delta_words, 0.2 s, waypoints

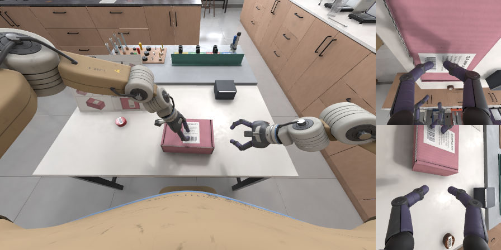R 189 455 258, -48 77 43, 5 -47 88, 39, tips 0 -28 146, 0 28 147. L -2 497 286, 41 91 1, -2 -1 100, 19, tips 0 18 146, 0 -18 146. Base. Head 0 56. Camera 592, 0 83 56, 100 0 0

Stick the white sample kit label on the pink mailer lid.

R right 0 tipaway 0 open 1t500500500i500500500 L left 1 down 4 near 2 tipaway 1 open 1t500501501i500499500 B500500500 E500500
